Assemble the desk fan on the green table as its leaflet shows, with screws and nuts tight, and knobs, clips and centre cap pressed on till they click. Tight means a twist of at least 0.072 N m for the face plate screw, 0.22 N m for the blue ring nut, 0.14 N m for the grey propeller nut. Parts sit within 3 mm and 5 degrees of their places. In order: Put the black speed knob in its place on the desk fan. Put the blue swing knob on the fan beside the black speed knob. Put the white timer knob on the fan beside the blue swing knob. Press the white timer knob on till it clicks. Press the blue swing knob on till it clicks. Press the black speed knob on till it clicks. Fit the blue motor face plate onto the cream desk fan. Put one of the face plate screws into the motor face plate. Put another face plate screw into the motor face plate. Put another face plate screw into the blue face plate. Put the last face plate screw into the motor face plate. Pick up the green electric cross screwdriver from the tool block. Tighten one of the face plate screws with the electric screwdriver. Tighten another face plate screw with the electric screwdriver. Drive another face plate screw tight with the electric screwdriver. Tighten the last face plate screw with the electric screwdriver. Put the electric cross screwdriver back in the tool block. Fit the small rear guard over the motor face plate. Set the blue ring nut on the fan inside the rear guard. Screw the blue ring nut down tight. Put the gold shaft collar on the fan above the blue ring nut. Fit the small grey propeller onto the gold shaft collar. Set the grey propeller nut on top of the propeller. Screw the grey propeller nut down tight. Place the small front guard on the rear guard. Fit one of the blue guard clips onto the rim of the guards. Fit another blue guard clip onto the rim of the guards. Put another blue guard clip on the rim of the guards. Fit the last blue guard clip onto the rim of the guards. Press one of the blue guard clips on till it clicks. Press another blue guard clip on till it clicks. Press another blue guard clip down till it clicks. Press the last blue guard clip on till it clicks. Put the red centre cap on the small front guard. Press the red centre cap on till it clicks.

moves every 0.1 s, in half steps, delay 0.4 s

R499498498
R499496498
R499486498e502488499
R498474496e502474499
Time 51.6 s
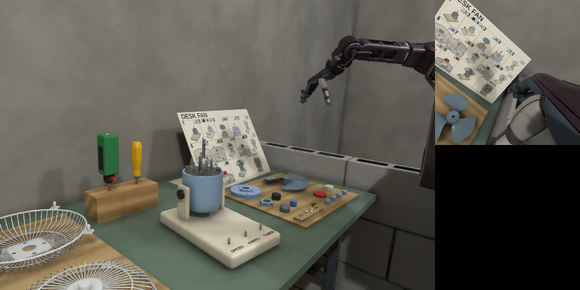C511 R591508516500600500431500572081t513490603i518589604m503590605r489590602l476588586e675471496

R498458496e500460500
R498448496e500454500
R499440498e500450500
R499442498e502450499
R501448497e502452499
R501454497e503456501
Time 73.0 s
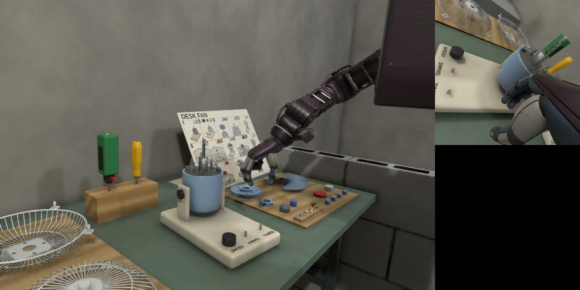C511 R538559439500600500400500490036t513515604i520563605m506564605r491534555l482532550e610493488

R577536574500516500500
R566534563500514500500
R557530552500512500500e551484493
R536530535502508499500e528496495
R519532518e511506495
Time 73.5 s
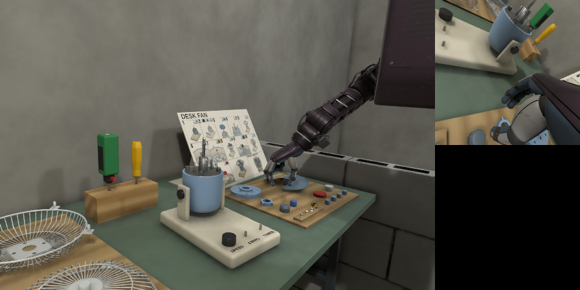C511 R557566458500600500400500504036t513515604i520563605m506564605r491534555l482532550e633491488

R506526504500502500500
R500512500
R499502498
hold
hold
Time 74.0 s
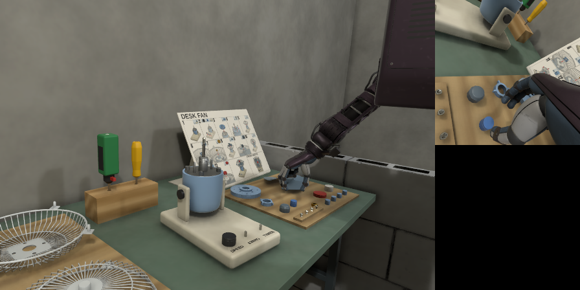C511 R567574468500600500401500511036t513515604i520563605m506564605r491534555l482532550e640491487

R498510496t500502500m500499500
R500522496t500506499i500498500m500497499r500500499
R500534496t500503500i500499500m500498500r501500500
R501538497t500507499i500496500m500496499r500500499l500501499
R499532498t500498501i500500501m500501501r500500501l500500501
R498524496
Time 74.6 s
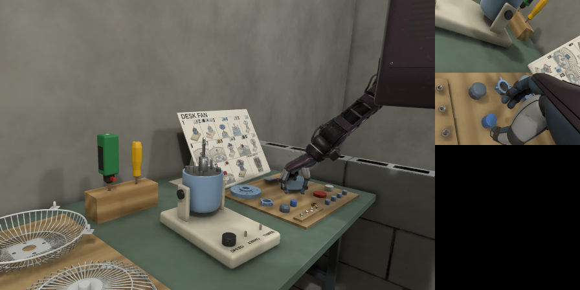C511 R567576468500600500401500511035t513515604i520563605m506563605r491534555l482532550e640492486

R499512498
Ri500501500
hold
R499500498
hold
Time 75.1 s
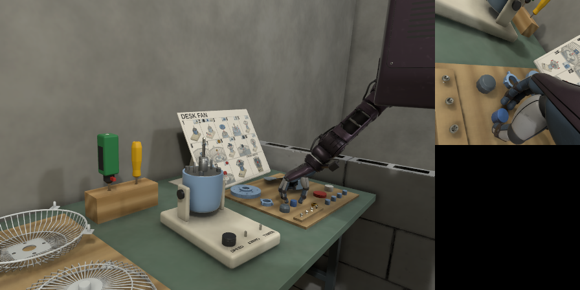C511 R567583467500600499401500511032t513518604i520562606m506562606r492534556l482533550e638497485

Rt500511500i500490500m500489500
Rt500504499i500497499m500497499r500500499l501500499
Rt500509498i500495499m500495498r500500498l501501498
Rt500504500i500495500m500495500r500500499l501500500
Rt500502500i500496500m500496500r500500501
Rt500501501i500496500m500496501r500500501l500500501
Rt500501499i500499499m500499499
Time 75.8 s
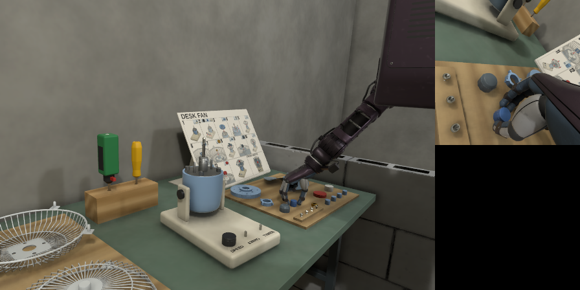C511 R567584467500600500401500511021t513523604i520557605m506557605r492534555l482533550e638497485

Rt501508498i500497499m499497499r500500498l500500499
Rt501513495i499495498m499495497l500500498
Rt501513496i499494499r500500497
R499486498t501512496i499493498m500494497l501500498
R498464496m500494498r500500498l501500498
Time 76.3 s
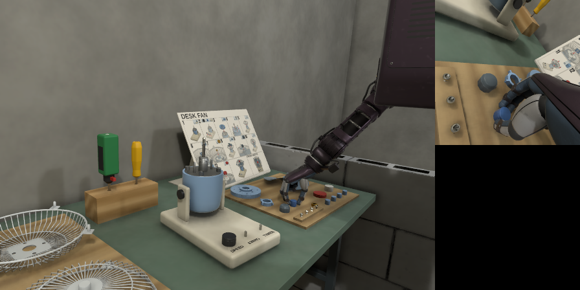C511 R567584467500600500401500511015t513525604i520553605m505553605r492534555l482533550e638497485

R481450482500496500500t500511497i499493498r500500498
R455452456500490500500r500500498l500500498
R429464430500482500500r500500498l500500498e429506513
R416476416499478498500
R411484409499478498500r500500498l500501498
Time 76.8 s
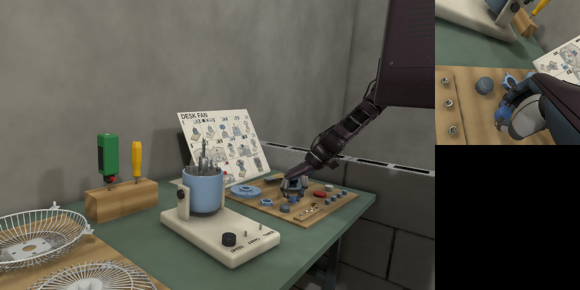C511 R567578467500600500401500511012t513528603i520552605m505552605r492534552l483533547e639494486

R414488404500478500500
R418490404500476500500e393526484
R422490398500476500500r500501499l500501499e390522477
R429490395500476500500e392520470
R438488390501476502500e397520463
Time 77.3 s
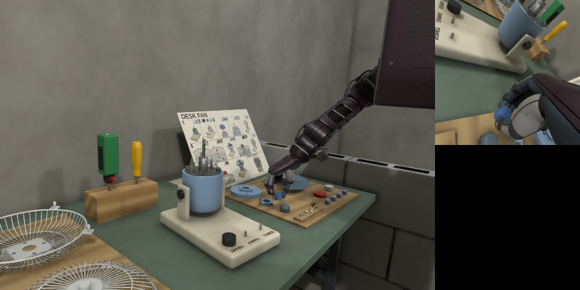C511 R548573448501600499400501495012t513528604i520552605m505552605r492534549l482534544e619498487

R445488386501474502500
R452488388500474500500r500501499
R457490394500476500500
R463492407500480500500
R472500429500486500500
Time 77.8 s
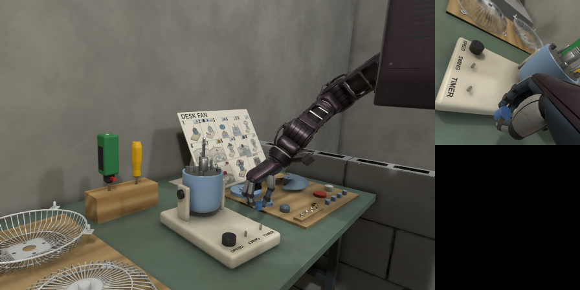C511 R532570423500600500403500475012t513528604i520552605m505552605r492535548l482535543e594503480

R483512455500490500500e470510469
R493518479e487508484
Re497504493
R501504497
hold
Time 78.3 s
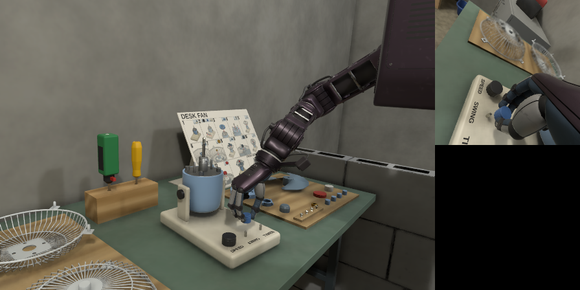C511 R524570404501600500408501461012t513528604i520552605m505552605r492535547l482535543e579506469

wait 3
R502502499
R504502500
R504506500
R502508499
R501512497
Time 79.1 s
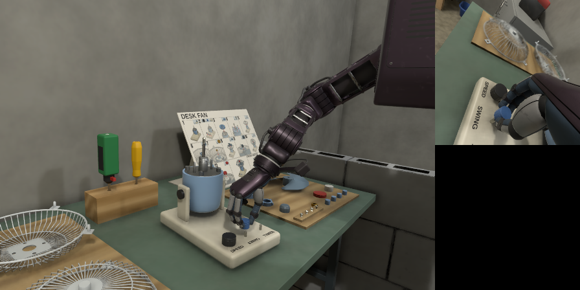C511 R524571403501600500408500460012t513528604i520552605m505552605r492535547l482535543e578507468

R499510498
R499510498
R499510498
R501512497
R501512497
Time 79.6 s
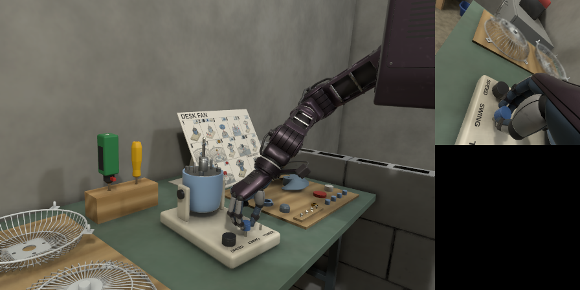C511 R525573404501600500408501460012t513528604i520552605m505552605r492535547l482535543e579508468

R499512498
R499508498
R499504498
hold
hold
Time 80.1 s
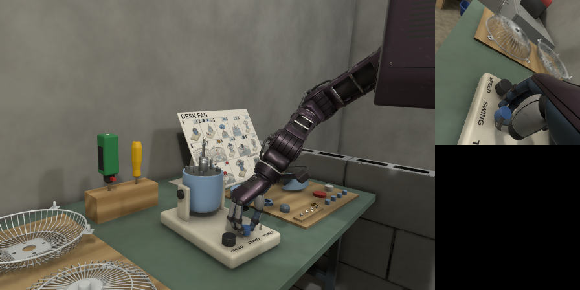C511 R525576404501600500408501460012t513528604i520552605m505552605r492535547l482535543e580510467

hold
Rt501509497i499495498m500496498
Rt500503499i500498499m500499499
Rt500499500i500501500m500501500
Rt500497500i500503500m500503500
Rt500495500i500505500m500505500
Rt500485500i500515500m500515500r500500501l500500501
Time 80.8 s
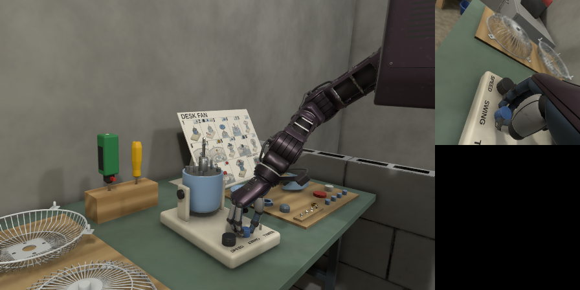C511 R525577404501600500408500460012t512527604i520552605m505552605r492535547l482535543e580510467

Rt500487500i500513500m500513500r500499505l500499504
Ri500509500m500508500r500500504
Rt500497500r500499503l500499502
Rm500500501r500500502l501499503
hold
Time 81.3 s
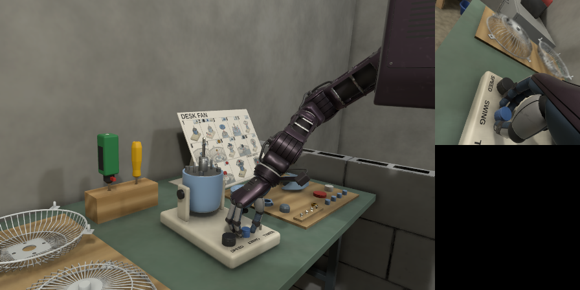C511 R524577404501600500408501460032t512518604i520562605m505562605r492535548l482535544e580510467

Rl500500503
R500496500i500502501r499500502
R502480504500502500500l500500501
R504462514500506500500
R514456544500516500500e523472538
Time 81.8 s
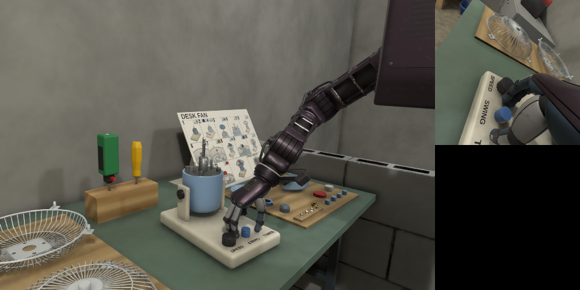C511 R525577404501600500408500460042t512512604i520566605m505567606r492535553l482533549e580510467

R522462578500526500500i500499500r500499501
R529468603500534500500
R533470612500538500500
R533470612500538500500
R533470612502538499500e578464545
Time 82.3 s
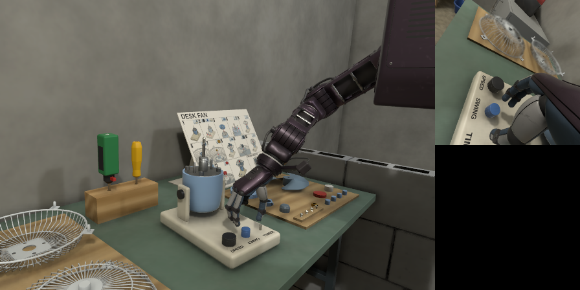C511 R527569411500600500405500468043t512512604i520568606m505567606r491534555l482533550e584506473

R532472610502538499500e574460540
R532472610502538499500
R532472610500538500500
R535474609500538500500
R545480607500538500500
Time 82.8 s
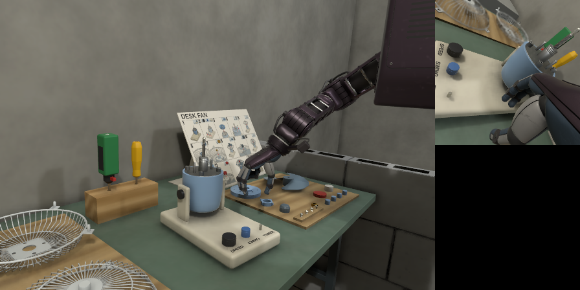C511 R534562438500600500400500499043t512512604i520567606m505567606r491534555l482533550e603498485

R555484605502540499500e581466511
R567492596502540499500e583470506
R576500587502540499500e584474499
R587510578500540500500e587480491
R595518570500540500500
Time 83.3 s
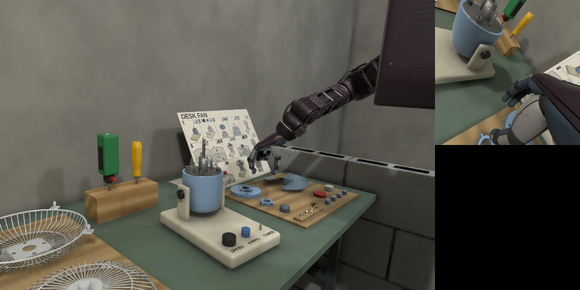C511 R544557464500600499405500530043t512512604i520567606m505567606r491534555l482533550e622491490

R600524562502538499500
R600526557501536497500
R601526555501536497500
R601526555500536500500
R603526554500536500500
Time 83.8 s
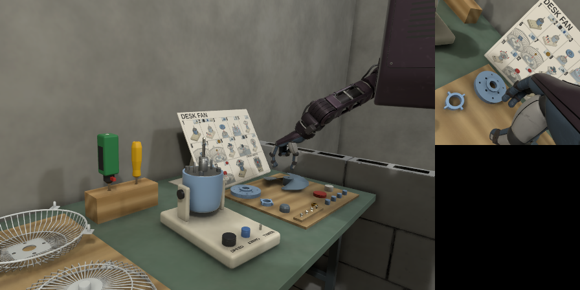C511 R565559483500600499419500559043t512512604i520567606m505567606r491534555l482533550e642486488

R604526556500536500500
R599526554502536499500
R594526551502534499500
R582524544501530497500
R568522536499524498500
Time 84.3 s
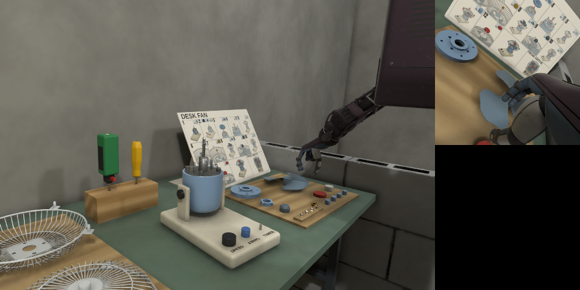C511 R589566496500600499440501580043t512512604i520567606m505567606r491534555l482533550e657480482

R542526521500516500500
R519528509
R504522500
hold
hold
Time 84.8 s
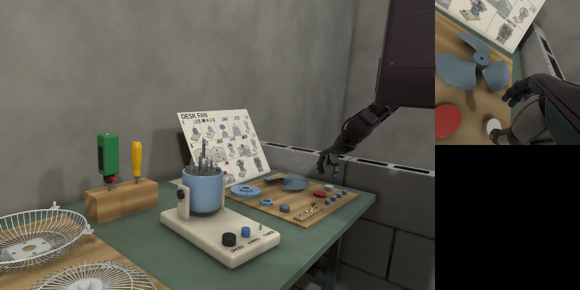C511 R608572506500600499459501591043t512512604i520567606m505567606r491534555l482533550e662478480

hold
R499510498
R502522499
R502534499
R502536499
R502532499e482516508
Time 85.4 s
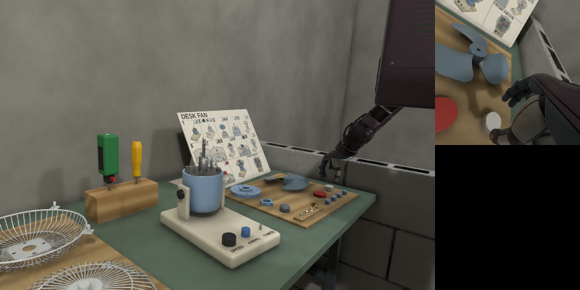C511 R609575506500600500460500592043t512512604i520567606m505567606r491534555l482533550e661479480

R500524500e483514507
hold
R499504498
hold
hold
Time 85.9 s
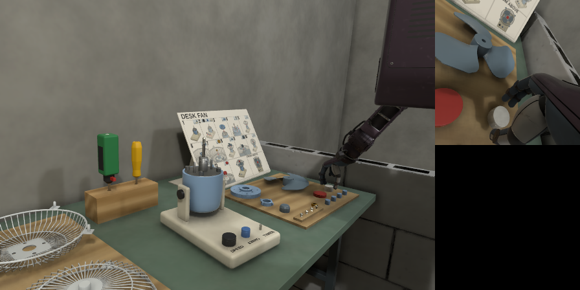C511 R609582506500600500460500592043t512512604i520567606m505567606r491534555l482533550e658484481

hold
Rt500512501i500487500m500488500
hold
Rt500511500i500492499m500489499
Rt501502499i500496499
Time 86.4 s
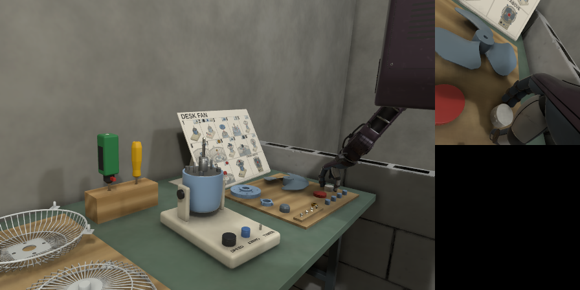C511 R609583506500600500460500592043t512512604i520567606m505567606r491534555l482533550e657484481

Rt501511497i499492498m500495498r500500499l500500499
Rt502522493i498487497m500490496r500500498l500500498
Rt503531488i497484495m500487494r500500497l501500498
Rl501500498
R497486499i498484495m500486494r500500498l501501498
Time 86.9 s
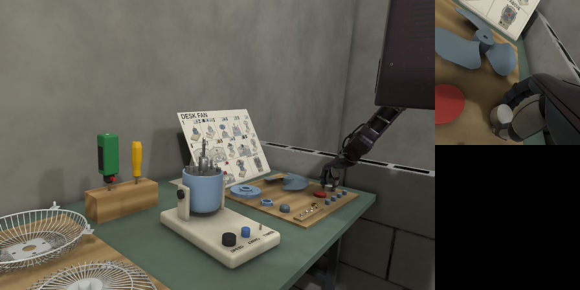C511 R609583506500600500460500592024t512520605i520556606m505557606r491534555l482533550e657484481

R497464497i498483494r500500498
R477450486500492500500t503527490i498484495r500500498l500500498
R445452467500480500500t503525491i498486495m499487495r500500498l500500498
R412466451500470500500t502523492i498487496m499489496r500500498
R394480441499464498500t502520493i498489496m499490496r500501498l500500498
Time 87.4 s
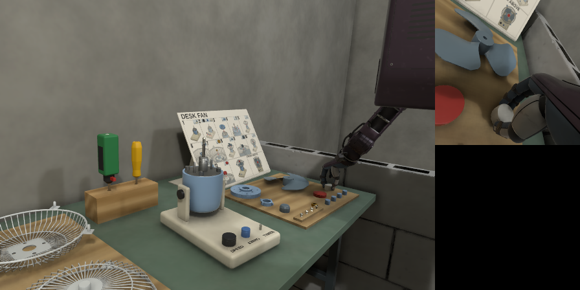C511 R609581507500600500460500592021t512522604i521555606m506556605r491534552l482533547e659483481

R386490437500460500500t502519494i498490497r500501498l500501498
R386494437500458500500t502517495m499491497
R388494435500460500500t502518495r500501499e437530520
R389494434500460500500t502519494r500501499l500501499e428528520
R392492431500460500500e423526518
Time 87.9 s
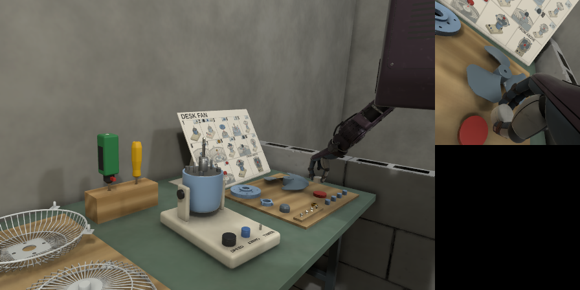C511 R590573496501600500440500580022t512522604i521555606m505556605r492534549l482534544e654484483

R396494425500458500500e421526514
R406492416500458500500t502521494i498488497m500490496r500501499
R414492406498458501500t502522493i497488496m500489496
R428492396498458501500
R436492386498458501500t502521493e425524497
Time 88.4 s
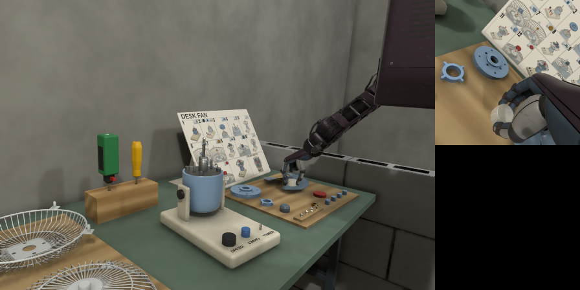C511 R565572480501600500417501556022t512522604i521555606m505556605r492535547l481535543e637491488

R447492381500460500500t502520494m500490496e425524493
R455494378500462500500e421524488
R461494378500462500500
R461494378500460500500
R463492377498462501500
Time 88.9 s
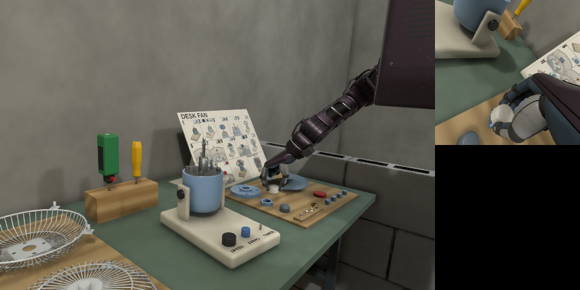C511 R547570456501600500403501525022t512522604i520555606m505556605r492536547l481535542e619498487

R463492381498462501500e414520467
R466492390498466501500e418514465
R470494404500470500500e424508465
R478502427500478500500e445512469
R487516453500486500500e468514477
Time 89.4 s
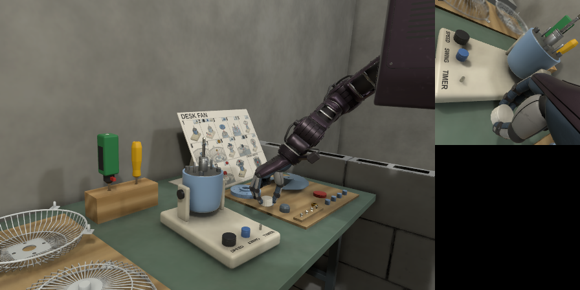C511 R538569428501600500400501494022t512521604i520555606m505556605r492536547l481535542e600504481

R495520478
R499514492500498500500
hold
R499500498
hold
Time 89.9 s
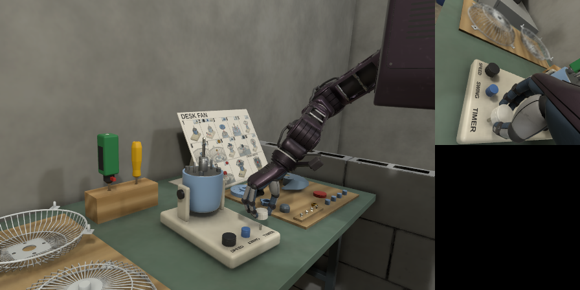C511 R534571413501600500403501477022t512521604i520555606m505556605r492536547l481535542e588507475

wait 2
R499502498
R499506498t501521493
R499510498
R499512498
R499512498
R501512497
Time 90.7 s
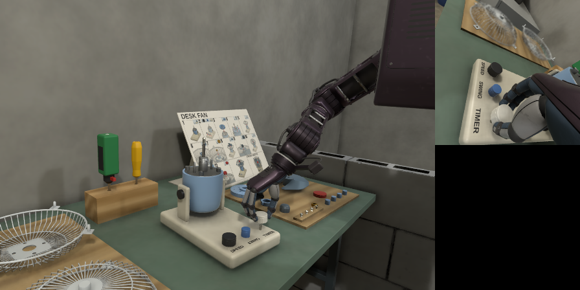C511 R533572412501600500403501477022t512521604i520555606m505556605r492536547l481535542e588507474

R501512497
R499512498
R499510498
R499508498
R499506498
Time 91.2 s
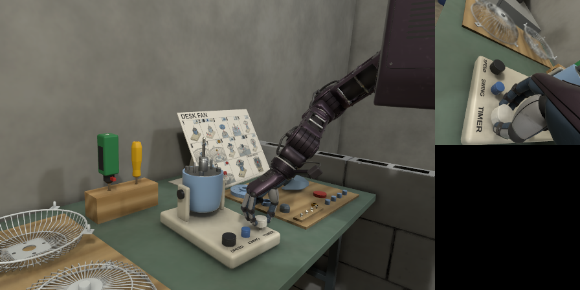C511 R534575412501600500403501477022t512521604i520555606m505556605r492536547l481535542e589509474

hold
hold
hold
Rt501511497i500494498m500495498
Rt500501500i500499500m500499500
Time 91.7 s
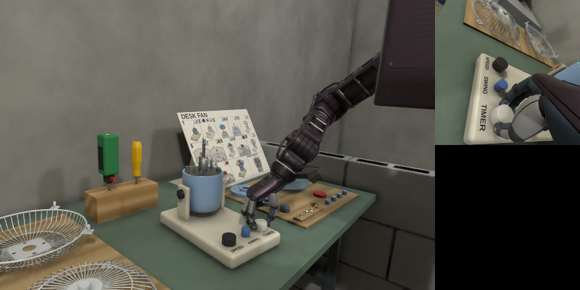C511 R534576412501600500403501477022t512521604i520555605m505556605r492536547l481535542e589510473

Rt500498500i500502500m500502500
Rt500496500i499504500m500504500
Rt500494500i500509500m500508500r500500501l500500501
Rt501494500i500508500m500506500r500498505l501498504
Rt501498500i500505500r500499504l500499503
Rr500498504l501498505
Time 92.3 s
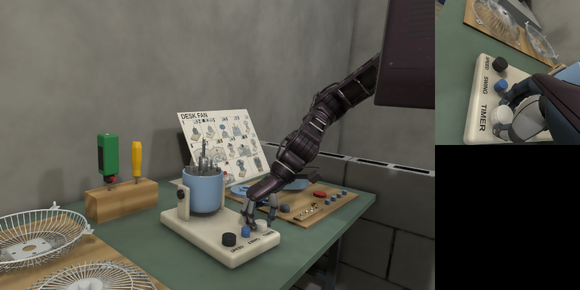C511 R533576412501600500403501477027t511518604i520557606m505558605r492536547l481535542e589510473

Ri500499500r500499504
Rr500499504l500499503
R499492498r500500503
R499480498l500500501
R500470500
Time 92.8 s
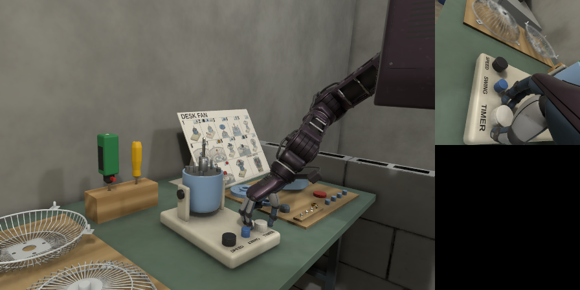C511 R533576412501600500403501477037t512515604i520564606m505564605r492534552l482533548e589510473

R499468498l501500501
R500476500
hold
R499496498
hold
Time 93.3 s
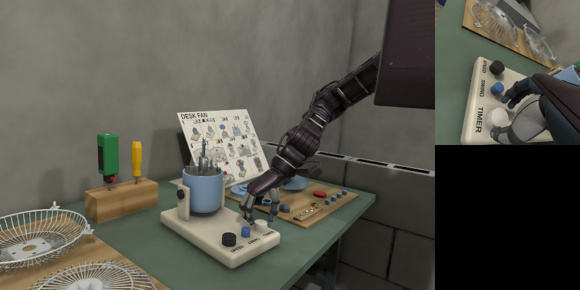C511 R534572412501600500403500477037t512515604i520563606m505564605r492534555l482533550e589508474

hold
Rt504502500i500504500
Rt525514498i501519499m501510502r500500504l500500501
Rt541532488i502536492m500528501r498508529l500500512
Rt541548474i502547481m499548492r495543545l494518533
Rt518555463i501538478m498550482r493579528l485552532
Rt497546466i500521484r494580499l484565513
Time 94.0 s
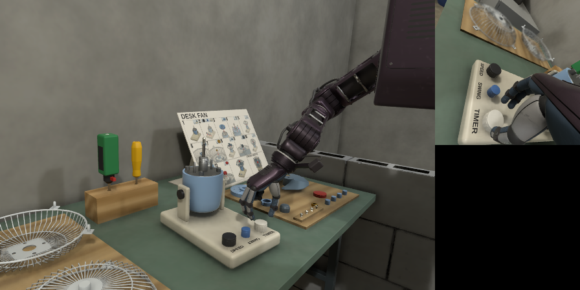C511 R533570412501600500403501477037t515515604i520565606m505564605r492534555l482533550e588507475

Rt487527480i500508492m499516489r498551481l487553491
Rt494508494i499500501m500504497l495524487
Rt495495505i495481515m500482511r501497502l498506495
Rt494483511i492454524m500441513r503459518l502484509
Rt485472510i493433519m501418485r505423502l510449508
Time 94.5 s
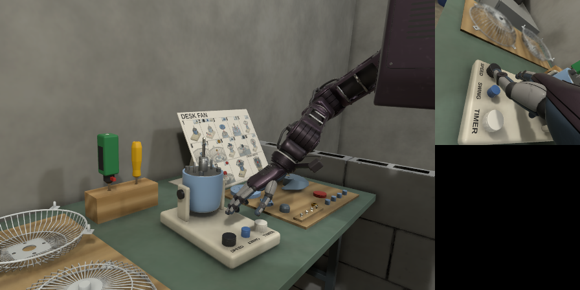C511 R533570412501600500403501477027t556581565i522618584m504623592r485612591l468586584e588507475

Rt475463502i498440507m502433463r506424469l515436483
Rt477468495i501461498m502468461r505453459l512452466
Ri501485497r502486471l508481468
Rt492490497i500496499m500499493l503498485
Ri500497499r500500495
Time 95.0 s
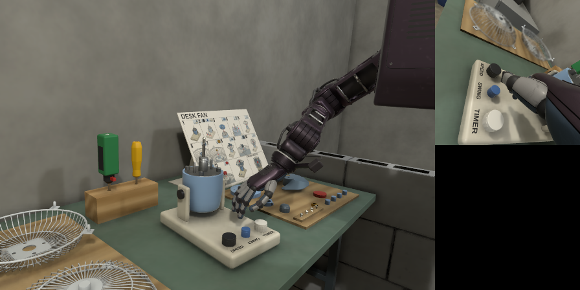C511 R533570412501600500403501477000t539565574i513567608m504553594r488562598l471566587e588507475

R501500497499500503500t498499499r500500496l500500498
R502498499495500509500t499499499r500501496
R503498501492500517500t499499499
R503500503488500523500t498499499e548516510
R503502503487500525500t499500499
